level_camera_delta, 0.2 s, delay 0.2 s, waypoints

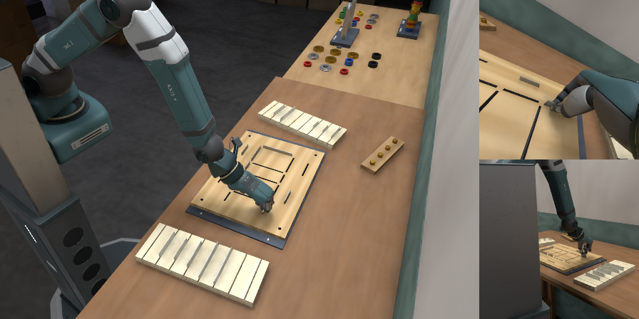R 65 735 633, 21 96 16, 79 -7 -61, 0, tips 16 42 124, 16 53 125, 6 44 63. Base. Camera 769, 0 66 75, 100 0 0

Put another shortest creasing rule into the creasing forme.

R501501501500499500500t501510497i502490496m500500500 B500500500
